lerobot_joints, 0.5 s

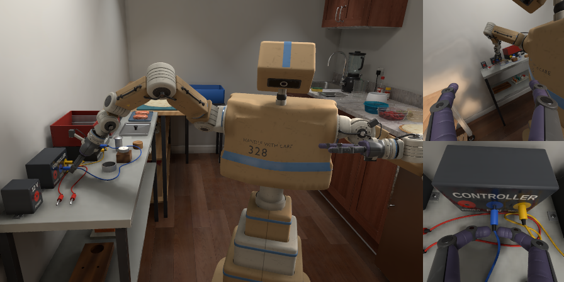R joints 133 14 107 108 31 -4 -59, 291 -722 37, 20 -57 -80, -94 -33 0, 9, tips 0 -13 130, 0 13 131. L joints 15 66 19 144 -37 37 172, 258 151 215, 7 -99 -7, -96 -5 -27, 126, tips 0 75 146, 0 -74 147. Torso joints 378. Base. Camera 1151 4 525, -92 -22 -34, -24 97 3
{"right_j1.pos": 132.8, "right_j2.pos": 13.7, "right_j3.pos": 107.5, "right_j4.pos": 108.1, "right_j5.pos": 31.4, "right_j6.pos": -3.9, "right_j7.pos": -59.2, "right_grip.pos": 7, "right_thumb_x.pos": 0.0, "right_thumb_y.pos": -12.7, "right_thumb_z.pos": 130.1, "right_index_x.pos": 0.0, "right_index_y.pos": 13.0, "right_index_z.pos": 131.0, "left_j1.pos": 15.1, "left_j2.pos": 65.5, "left_j3.pos": 19.2, "left_j4.pos": 143.6, "left_j5.pos": -37.0, "left_j6.pos": 37.0, "left_j7.pos": 171.7, "left_grip.pos": 100, "left_thumb_x.pos": 0.0, "left_thumb_y.pos": 74.6, "left_thumb_z.pos": 146.0, "left_index_x.pos": 0.0, "left_index_y.pos": -74.1, "left_index_z.pos": 146.5, "t1.pos": 378.4, "forward.pos": 0.0, "left.pos": 0.0, "turn_left.pos": 0.0}

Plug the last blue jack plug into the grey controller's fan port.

{"right_j1.pos": 132.2, "right_j2.pos": 15.6, "right_j3.pos": 107.5, "right_j4.pos": 104.4, "right_j5.pos": 31.4, "right_j6.pos": -2.3, "right_j7.pos": -58.3, "right_grip.pos": 0, "right_thumb_x.pos": 0.0, "right_thumb_y.pos": -7.3, "right_thumb_z.pos": 127.6, "right_index_x.pos": 0.0, "right_index_y.pos": 0.5, "right_index_z.pos": 126.2, "left_j1.pos": 15.4, "left_j2.pos": 65.6, "left_j3.pos": 18.8, "left_j4.pos": 143.5, "left_j5.pos": -37.0, "left_j6.pos": 37.0, "left_j7.pos": 171.6, "left_grip.pos": 100, "left_thumb_x.pos": 0.0, "left_thumb_y.pos": 74.6, "left_thumb_z.pos": 146.0, "left_index_x.pos": 0.0, "left_index_y.pos": -74.1, "left_index_z.pos": 146.5, "t1.pos": 378.4, "forward.pos": 0.0, "left.pos": -0.1, "turn_left.pos": 0.0}
